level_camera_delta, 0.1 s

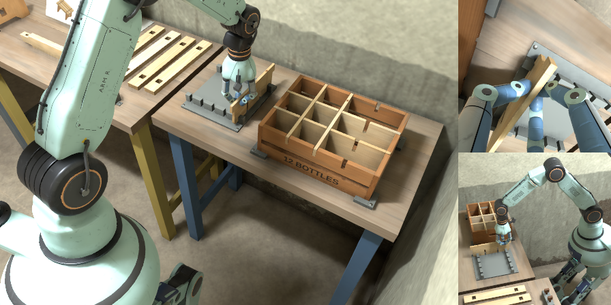R 8 739 830, -2 100 -3, -84 0 55, 2, tips 0 -12 145, 4 5 145, -6 6 143. Base. Camera 822, -2 76 65, 100 3 0

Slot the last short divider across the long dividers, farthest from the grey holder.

R500476499504500496523t500526483i473481473m525483477
